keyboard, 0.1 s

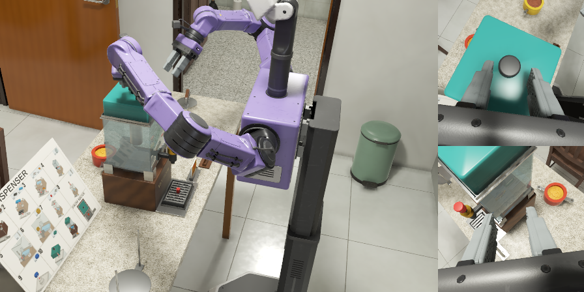R -124 789 1571, -53 71 -45, -65 0 76, 40. L -230 750 1393, -2 77 64, 100 0 3, 46. Base. Camera 1206, 3 57 82, 100 -5 0

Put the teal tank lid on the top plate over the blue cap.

L> d10 r5 s15
